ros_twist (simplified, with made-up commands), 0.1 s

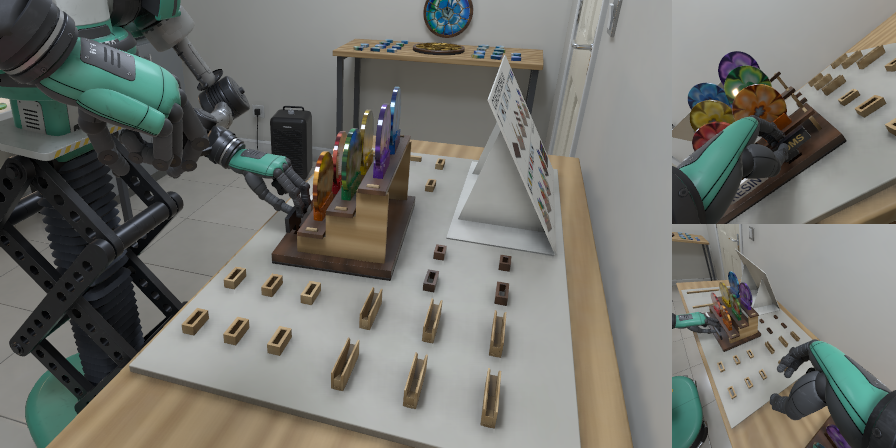R 505 -428 317, -24 31 -92, 82 58 -1, 32, tips 15 23 125, 24 71 125, 6 70 125, -10 40 66, -21 39 60. L 457 -13 62, 42 0 -91, -91 1 -42, 0, tips 20 -62 114, 21 -78 126, 4 -77 126, -10 -40 66, -22 -39 59. Base. Camera 825 -826 501, -28 84 -46, 95 32 1

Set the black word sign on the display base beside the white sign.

right_twist: {linear: {x: 0.000, y: 0.000, z: 0.000}, angular: {x: 0.00, y: 0.00, z: 0.00}}
right_gripper: {position: 0.033}
right_thumb: {thumb_x: 0.000, thumb_y: 0.000, thumb_z: 0.000}
right_index: {index_x: 0.000, index_y: 0.000, index_z: 0.000}
right_middle: {middle_x: 0.000, middle_y: 0.000, middle_z: 0.000}
right_ring: {ring_x: 0.000, ring_y: 0.000, ring_z: 0.000}
right_little: {little_x: 0.000, little_y: 0.000, little_z: 0.000}
left_twist: {linear: {x: 0.001, y: 0.000, z: -0.006}, angular: {x: 0.02, y: 0.11, z: -0.05}}
left_gripper: {position: 0.000}
left_thumb: {thumb_x: 0.000, thumb_y: 0.000, thumb_z: 0.000}
left_index: {index_x: 0.000, index_y: 0.000, index_z: 0.000}
left_middle: {middle_x: 0.000, middle_y: 0.000, middle_z: 0.000}
left_ring: {ring_x: 0.000, ring_y: 0.000, ring_z: 0.000}
left_little: {little_x: 0.000, little_y: 0.000, little_z: 0.000}
cmd_vel: {linear: {x: 0.000, y: 0.000}, angular: {z: 0.00}}
